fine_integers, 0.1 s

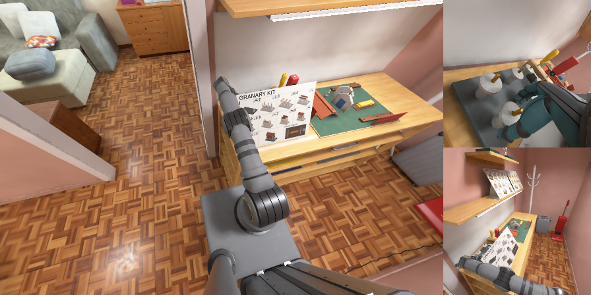R 666 -119 82, 3 1 -100, 26 -97 0, 60, tips 13 3 105, 18 75 105, 3 75 105. Base. Head -15 58. Camera 7 141 715, 51 -14 -85, -26 -97 0
66620,-11853,8158,-31104,-4143,-436,5951,1269,266,10476,1805,7457,10530,318,7497,10505,0,0,0,-2611,10109

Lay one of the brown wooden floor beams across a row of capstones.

66408,-11949,10304,-31069,-4414,-429,5911,1295,338,10479,1801,7487,10527,323,7531,10506,2,9,0,-2609,10106
